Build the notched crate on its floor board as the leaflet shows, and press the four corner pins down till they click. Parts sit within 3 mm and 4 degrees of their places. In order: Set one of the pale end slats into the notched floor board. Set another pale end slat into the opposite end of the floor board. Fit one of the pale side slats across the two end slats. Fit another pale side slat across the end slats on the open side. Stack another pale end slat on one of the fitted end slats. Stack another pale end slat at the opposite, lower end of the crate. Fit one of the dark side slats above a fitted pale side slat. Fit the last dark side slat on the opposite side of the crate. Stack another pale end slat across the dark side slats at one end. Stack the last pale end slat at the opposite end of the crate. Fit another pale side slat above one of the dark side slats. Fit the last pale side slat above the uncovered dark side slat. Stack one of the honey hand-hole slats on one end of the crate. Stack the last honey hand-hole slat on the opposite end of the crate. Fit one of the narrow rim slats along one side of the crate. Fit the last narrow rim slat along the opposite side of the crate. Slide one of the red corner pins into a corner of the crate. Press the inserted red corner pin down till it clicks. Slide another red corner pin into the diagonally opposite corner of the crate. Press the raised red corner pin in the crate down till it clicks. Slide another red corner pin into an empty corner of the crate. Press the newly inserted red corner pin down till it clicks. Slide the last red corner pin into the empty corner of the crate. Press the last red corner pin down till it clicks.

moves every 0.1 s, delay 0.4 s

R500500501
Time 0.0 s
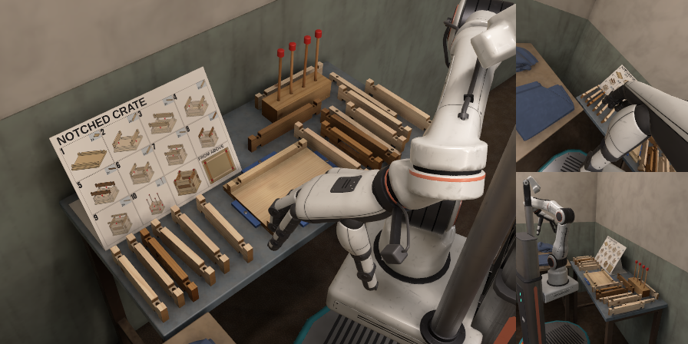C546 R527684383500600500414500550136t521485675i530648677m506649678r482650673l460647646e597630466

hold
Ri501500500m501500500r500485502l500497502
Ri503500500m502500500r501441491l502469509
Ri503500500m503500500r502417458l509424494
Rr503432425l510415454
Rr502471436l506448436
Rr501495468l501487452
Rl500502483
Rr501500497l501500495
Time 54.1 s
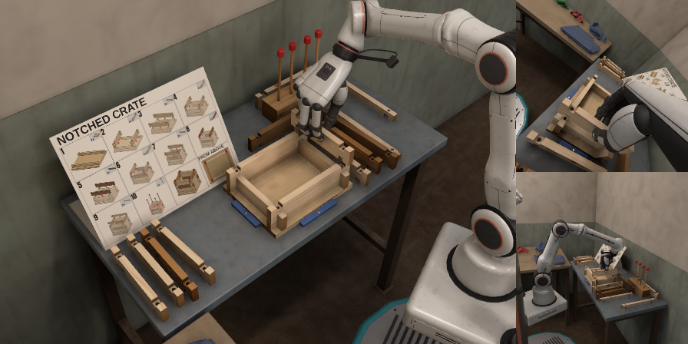C546 R541741523500600498424499435010t522550676i534581678m509581678r486560579l469559572e616647466

hold
R501499500
hold
R501499500
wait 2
R501500499500500501500
R501503499
R502505500500500502500
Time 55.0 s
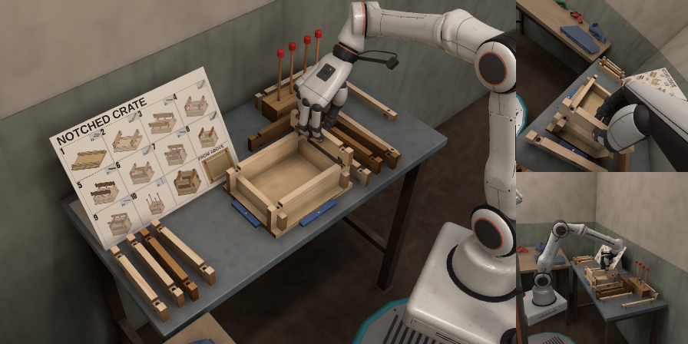C546 R541742523499600497424498435010t522550676i534581678m509581678r486560579l469559572e616647467

R501505500
R501504500m499485493r499501500
R500504499
R501504499
R501504499
R501505500
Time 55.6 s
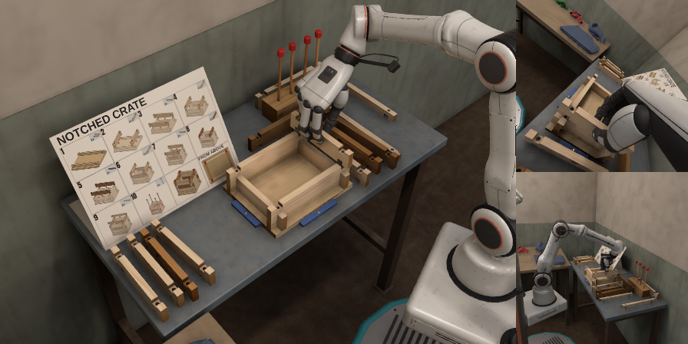C546 R541744523497600497424496435010t522550676i534581678m509581678r486560579l469559572e616647467

R500505500
R500505499
R501504499
R501504499
R501504500
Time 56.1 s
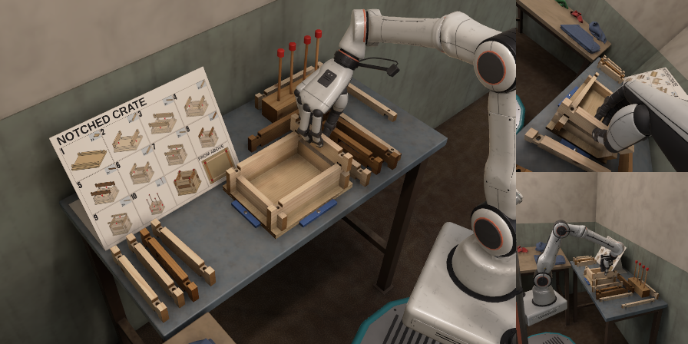C546 R541747523497600497424496435010t522550676i534581678m509581678r485561580l469559572e615648468

R501505500
R501504500t501514496i499493498m500492496
Rt500501500i500499500m500499500
Rt500499500i500501500m500501500
Rt500499500i500502500m499501500
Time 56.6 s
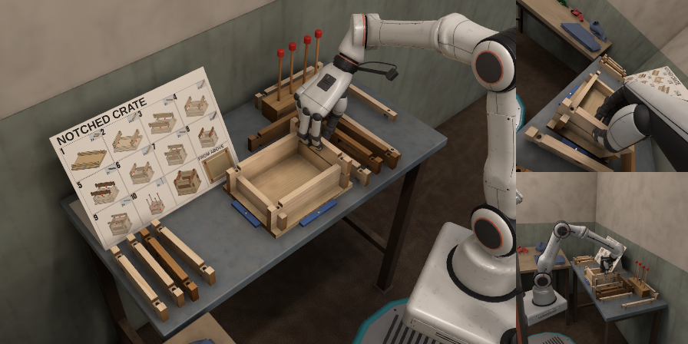C546 R541750523497600497425496435010t522550676i534581678m509581678r485561580l469559572e615648469

Rt500499500i500502500m500502500
Rt500498500i500502500m500502500
Rt500496500i500503500m500504500
Ri500504500m500504500r500499501l500499501
Rt500499500m500504500r500500505l501498505
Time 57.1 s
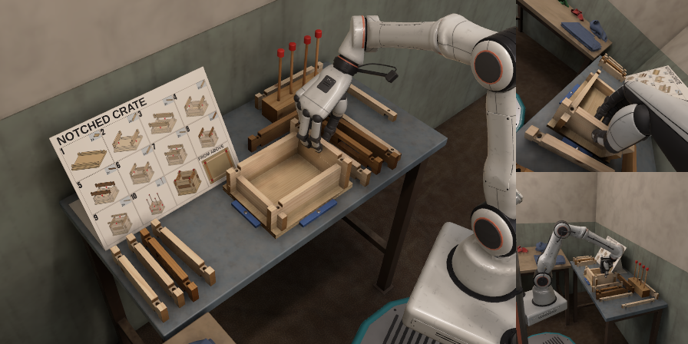C546 R541751523497600497424496435015t522547676i534583678m509583678r485561580l469559572e615648469

Rr501498505l500498504
Rr501496506l501498508
Rr501498508
Rr500499506l501499505
Rr499501505
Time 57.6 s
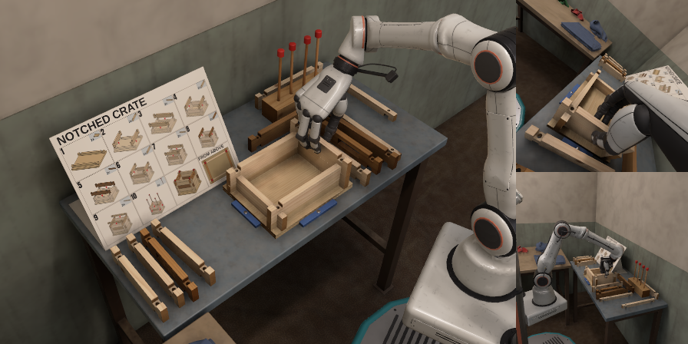C546 R541751523497600497424496435023t522544676i534588678m509588678r485560583l469557576e615648469

Rr499500503l501500502
R500493499
R500481498
R493473492501500500500
R479474480503500499500
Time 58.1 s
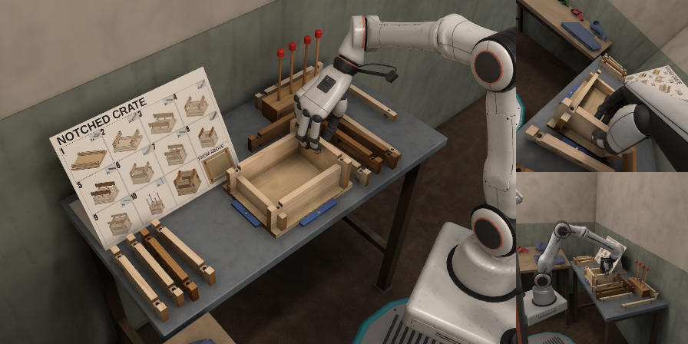C546 R541751523497600497424496435023t522544676i534588678m509589678r486557592l469555583e615648469

R466481469504501499500
R458488461504501499500
R455494458504500499500
R453497457504500500500
R453500456504501500500
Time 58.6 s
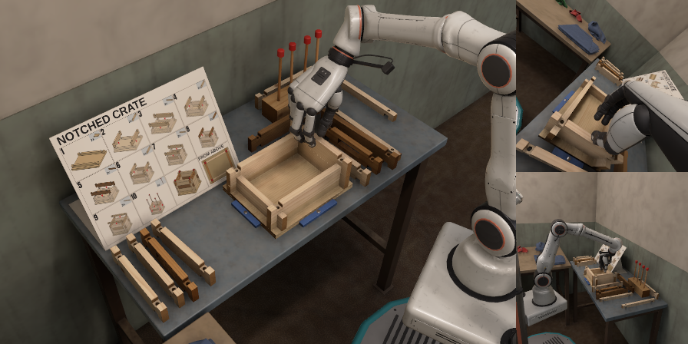C546 R535741518498600500424499435023t522544676i534588678m509589678r486557594l470556584e616647464

R453502457504501500500
R453503457503500501500
R454503457503500501500
R454505456504500501500
R453506457504500501500
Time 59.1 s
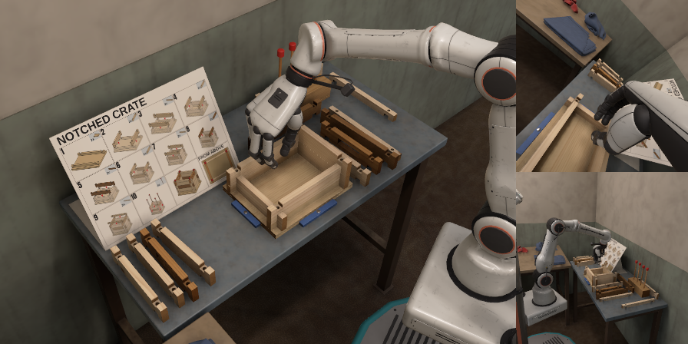C546 R510739495502600508424507436023t522544676i534588678m509589678r486557594l470556584e612646457

R453506458504501501500
R454507458504501500500
R453507457504500500500
R453508457503500501500
R454508458503500501500
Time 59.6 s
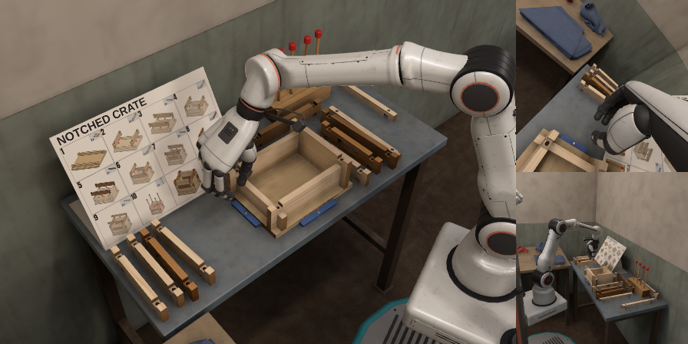C546 R485742473505599516424514437023t522544676i534588678m509589678r486557594l470556584e600649453

R455509458504500500500
R455510459504500500500
R456511461503500501500
R460510465503500501500
R467509470503500501500
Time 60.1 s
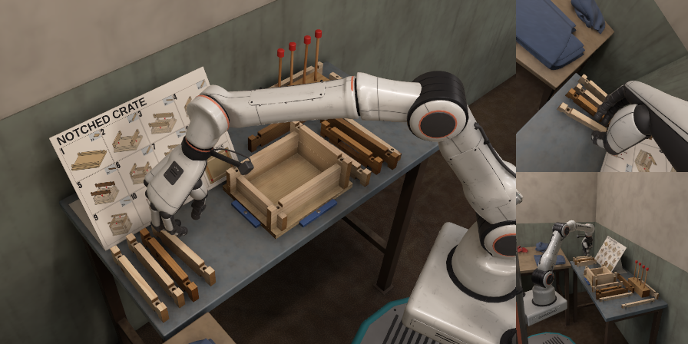C546 R459746450508597523424521439023t522544676i534588678m509589678r486557594l470556584e580659448

R474508476502500501500
R481510484502500501500
R490514493
R497511498
R500504500
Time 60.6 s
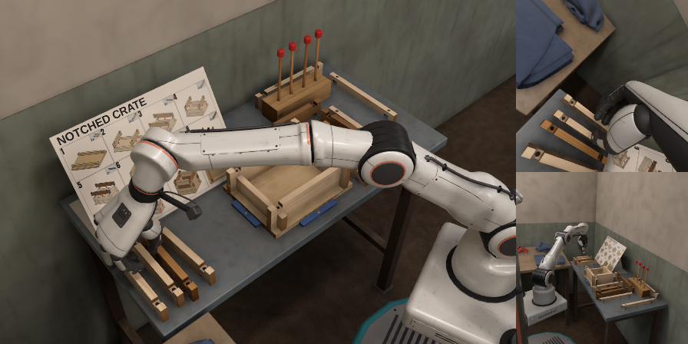C546 R438751431509595529424526441023t522544676i534588678m509589678r486557594l470556584e559680439

hold
hold
hold
hold
hold
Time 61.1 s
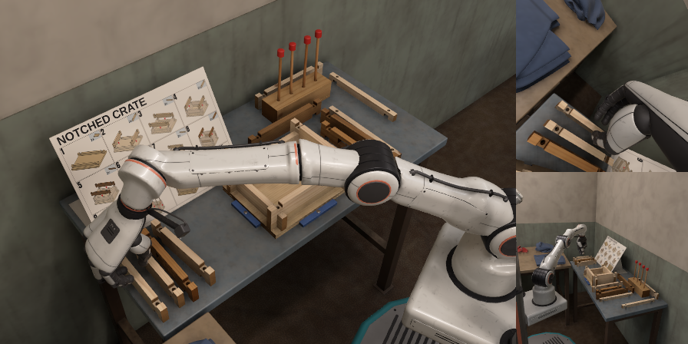C546 R434756428509595531423526441023t522544676i534588678m509589678r486557594l470556584e554689437

R502498501
hold
R502498501
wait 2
R501511501
R501523501500501499500
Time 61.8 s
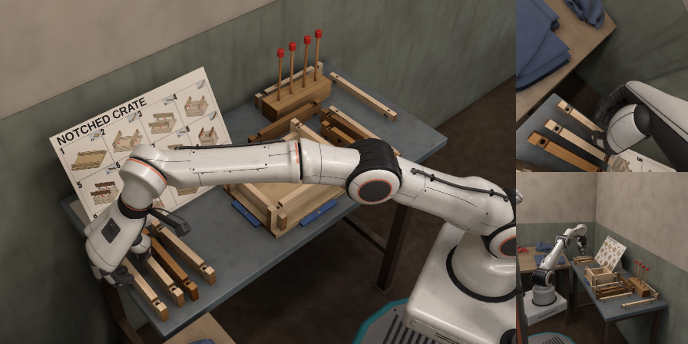C546 R434756428509595531423526441023t522544676i534588678m509589678r486557594l470556584e554689437

R502530501
R501526500t500502501i500496500m500497500
R501516500t500504501i500494500m500494500
R501506500t500505500i500494500
Rt499506500i500494500m500494500
Rt500503499i499498499m500499499
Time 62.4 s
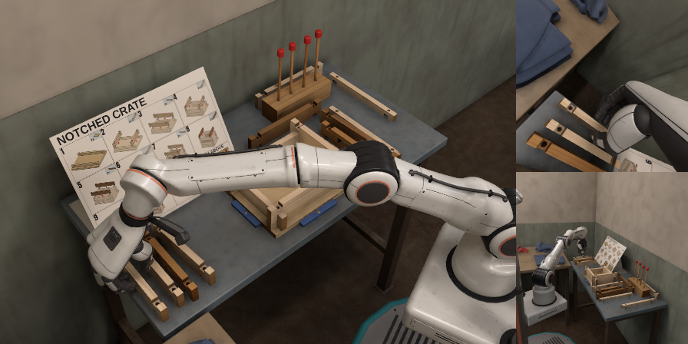C546 R434763428510595531423527442023t522544676i534588678m509589678r486557594l470556584e553690437

Rt501513496i498494497m500495497r500500498l500500499
Rt502523492i498490496m499491495r500500496l501500496
Rt503529489i497486495m499487494r500500496
Rt503527490r500500496l501501496
Rt503525491r500500496l501501496
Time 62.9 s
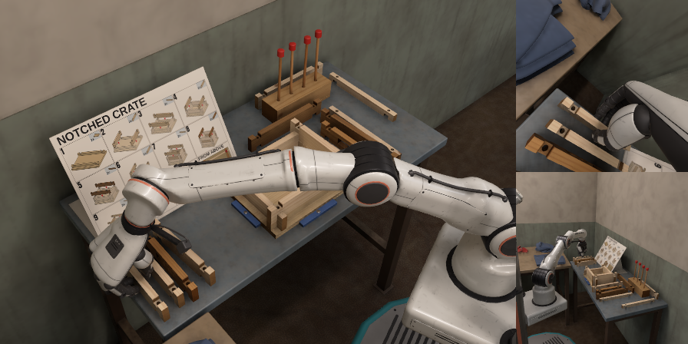C546 R434769428510595531423527442014t521547678i534582679m509583679r486557594l470556584e553690437

Ri498485495m499486494r500501496
R501497501r500501496l500501497
R502486501r500501496l500501497
R503474501
R508463505499500501500r500501497l500501497
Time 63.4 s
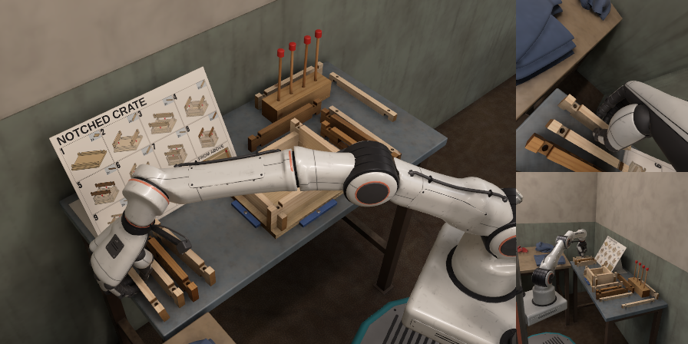C546 R434769428510595530423527442010t521551676i533583678m509583678r486557588l470556579e553690437

R515461512499500501500
R524466521498500501500r499502498l500501498
R530476527498500501500
R536483533498500502500
R541485536498500502500r500502499
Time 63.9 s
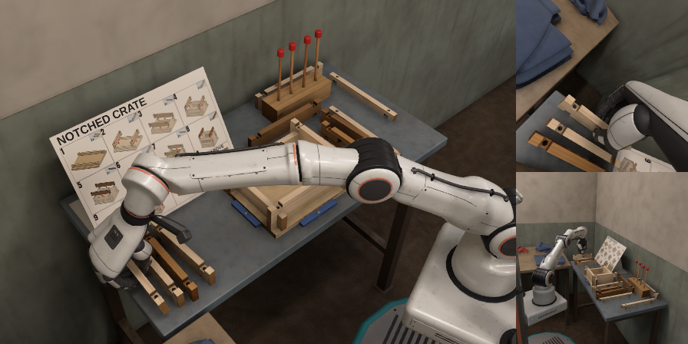C546 R435760429509595530423526442010t521551676i534582678m508583678r486558582l469558574e555687438

R543486538498500501500
R544488539498500501500
R545491540498500501500
R545492540498500501500
R545492541499499501500
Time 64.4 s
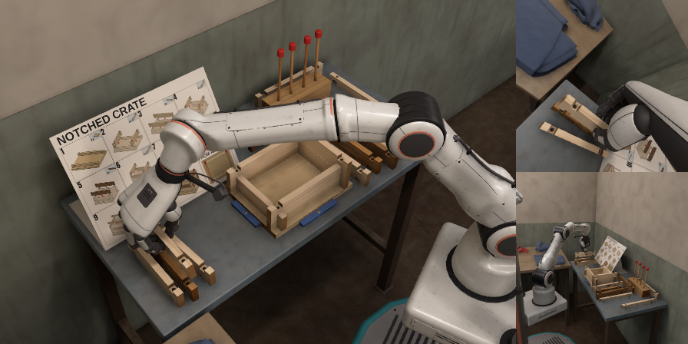C546 R451747444505596527422521441010t521551676i534582678m508583678r486560580l469559572e573664444

R545493541499499501500
R544495540498500501500
R544496540498500501500
R541497538499500500500
R537498534499500500500
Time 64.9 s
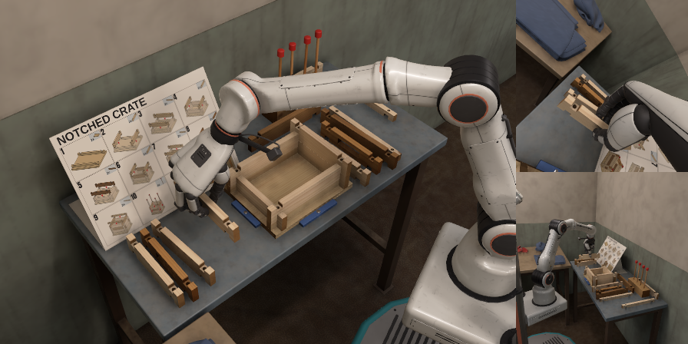C546 R472743463501597523422515440010t521551676i534582678m508583678r486561580l469559572e595650450

R527503524499500500500
R514508513
R505509505
hold
R501500500
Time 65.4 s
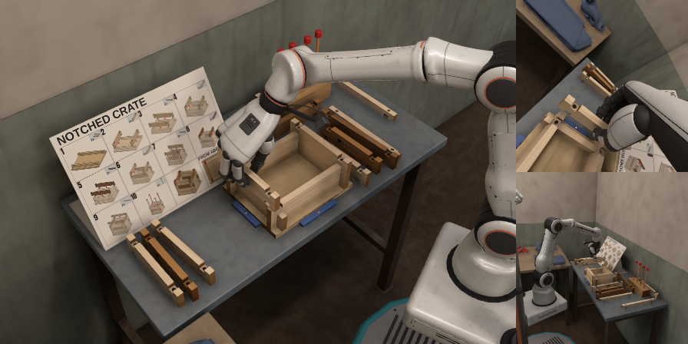C546 R497741485496598520422509439010t521551676i534582678m508583678r486561580l469559572e611645452

hold
hold
hold
hold
R500499499
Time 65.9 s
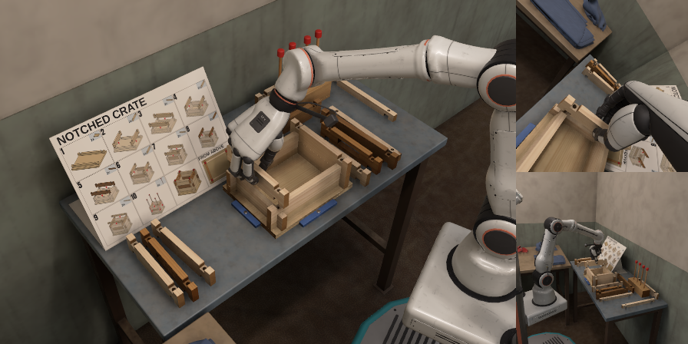C546 R500744489497598519422509439010t521551676i534582678m508583678r486561580l469559572e611645452

hold
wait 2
R502501500
R501503500499500500500
R501504500t504524492i497485494m500486493
R501504501
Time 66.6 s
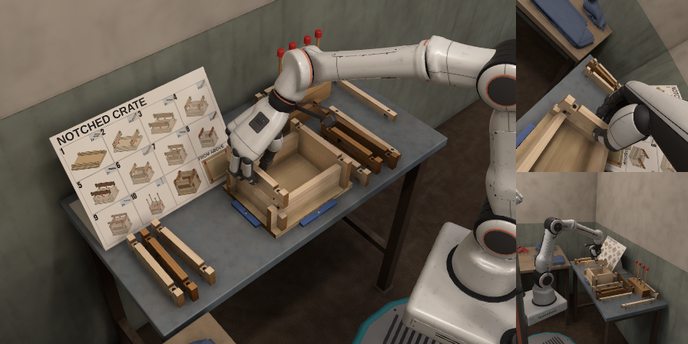C546 R500744488497598520422510439010t521551676i534582678m508583678r486561580l469559572e611645452

R501505500
R501504500
R501504500
R501504500
R501504500
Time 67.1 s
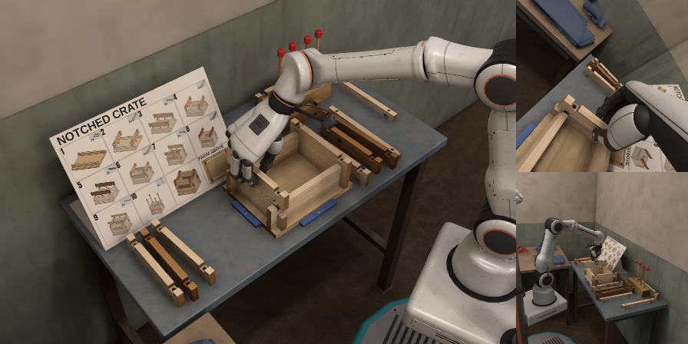C546 R500746488497598519422509439010t522550676i534582678m510583678r486561580l469559572e610645453

R501504500
R501504500
R501505500
R501504500
R501504500
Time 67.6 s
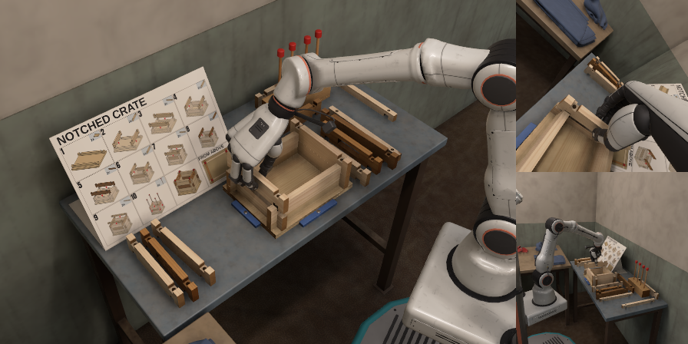C546 R500749488497598519422509439010t522550676i534582678m510583678r486561580l469559572e609646453

R502505500
R502506500t503517494i498490496m499490495
R501502500t501505499i499497499m500497499
Rt500499500i500501500m500501500
Rt500499500i500502500m500502500
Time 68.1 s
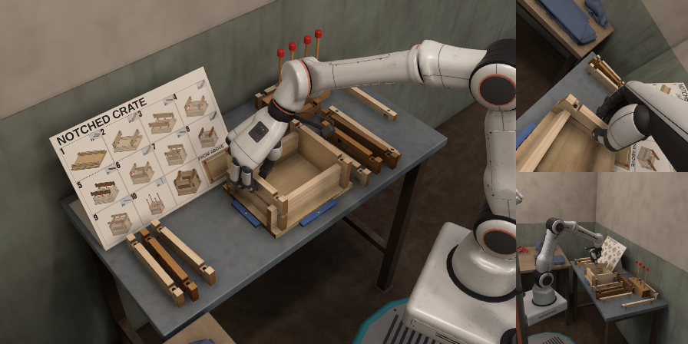C546 R500752488497598519422509439010t522550676i534582678m510582678r486561580l469559572e609646454

Rt500499500i500502500m500502500
Rt500499500i500502500m500503500
Rt500494500i500506500m500506500r500499502l500499502
Rl501498505
Rt500496500m499503500r500497508l500498504
Rr500498505l501498507
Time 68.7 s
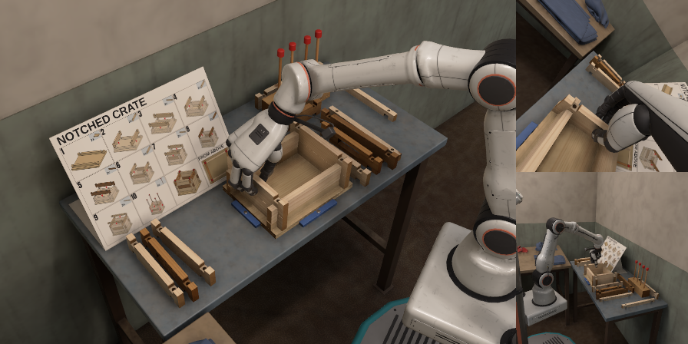C546 R500753488497598519422509438016t522548677i534584678m510585678r486561580l469559572e608646454

Rl501500505
Rr500500503l501500504
Rl500500502
Rr500500503l500500503
Rr500500503
